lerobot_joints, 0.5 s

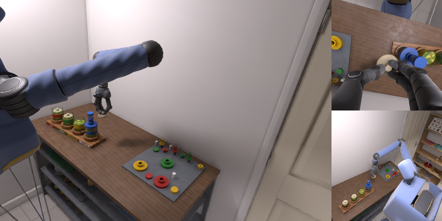R joints 115 39 -113 126 -72 11 85, 616 -157 287, 0 3 -100, 1 100 3, 7, tips 0 -15 176, 15 15 179, -15 14 177. Torso joints 800. Base. Camera -346 -1066 951, 82 38 -44, 46 -88 10
{"j1.pos": 114.5, "j2.pos": 38.6, "j3.pos": -113.4, "j4.pos": 125.6, "j5.pos": -71.6, "j6.pos": 11.0, "j7.pos": 85.4, "grip.pos": 4, "thumb_x.pos": 0.0, "thumb_y.pos": -14.6, "thumb_z.pos": 176.2, "index_x.pos": 15.2, "index_y.pos": 14.9, "index_z.pos": 178.7, "middle_x.pos": -15.2, "middle_y.pos": 14.1, "middle_z.pos": 177.4, "t1.pos": 800.2, "forward.pos": 0.0, "left.pos": 0.0, "turn_left.pos": 0.0}

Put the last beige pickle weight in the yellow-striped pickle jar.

{"j1.pos": 113.3, "j2.pos": 25.6, "j3.pos": -108.9, "j4.pos": 121.3, "j5.pos": -70.3, "j6.pos": 13.3, "j7.pos": 95.1, "grip.pos": 0, "thumb_x.pos": 0.0, "thumb_y.pos": -5.8, "thumb_z.pos": 172.5, "index_x.pos": 15.2, "index_y.pos": 6.4, "index_z.pos": 175.5, "middle_x.pos": -15.2, "middle_y.pos": 9.1, "middle_z.pos": 175.6, "t1.pos": 799.3, "forward.pos": 0.0, "left.pos": 0.0, "turn_left.pos": 0.0}
